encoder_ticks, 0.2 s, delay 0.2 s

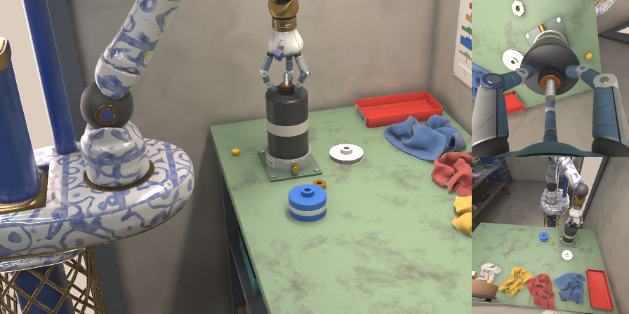R joints 1 29 32 95 -17 61 -90, 500 186 232, 1 1 -100, -58 81 0, 55, tips 0 -36 146, 31 18 146, -31 18 147. Torso joints 587. Base. Camera 115 -1350 926, 14 86 -49, 98 -19 -7
2063,2375,2417,3125,1856,2743,1028,55,0,-36,146,31,18,146,-31,18,147,587,0,0,2048

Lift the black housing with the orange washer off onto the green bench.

2059,2380,2413,3131,1850,2732,1035,21,0,-18,146,16,9,146,-16,9,147,587,0,0,2048
